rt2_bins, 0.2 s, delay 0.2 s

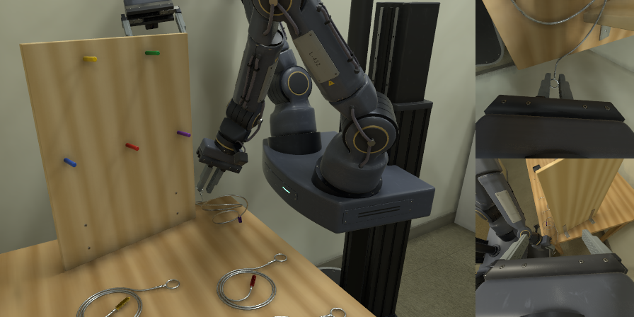R 456 -79 384, -8 76 -64, 99 1 -12, 110. L 373 -10 25, 41 -18 -89, 91 1 41, 16. Camera 579 901 474, -28 -88 -37, -95 31 0

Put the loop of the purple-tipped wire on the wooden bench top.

0 128 128 128 128 128 128 0 130 127 124 128 128 128 219
